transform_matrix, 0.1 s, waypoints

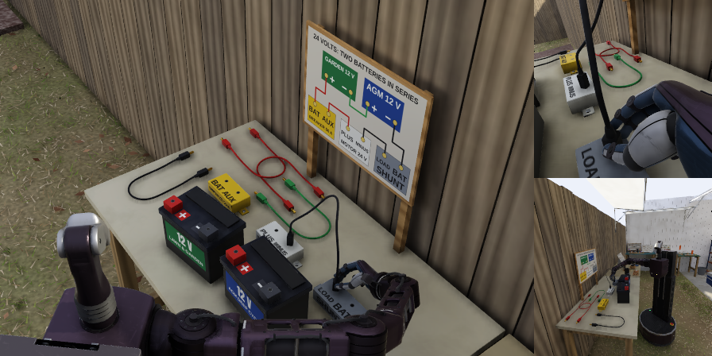R 439 -433 866, 6 76 -65, 100 -3 5, 14, tips 15 25 105, 22 52 105, 6 51 106, -9 36 47, -18 35 43. Base. Camera -643 -388 2115, 75 9 -65, 12 -99 0
matrix: -0.020 0.998 0.057 0.439 0.652 -0.030 0.757 -0.433 0.758 0.052 -0.651 0.866; gripper: 0.014; thumb: 0.015 0.025 0.105; index: 0.022 0.052 0.105; middle: 0.006 0.051 0.106; ring: -0.009 0.036 0.047; little: -0.018 0.035 0.043
base: 0.000 0.000 0.000

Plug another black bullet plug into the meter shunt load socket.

matrix: -0.020 0.999 0.051 0.438 0.657 -0.025 0.753 -0.433 0.754 0.048 -0.656 0.867; gripper: 0.027; thumb: 0.015 0.016 0.104; index: 0.023 0.062 0.104; middle: 0.006 0.061 0.105; ring: -0.009 0.036 0.048
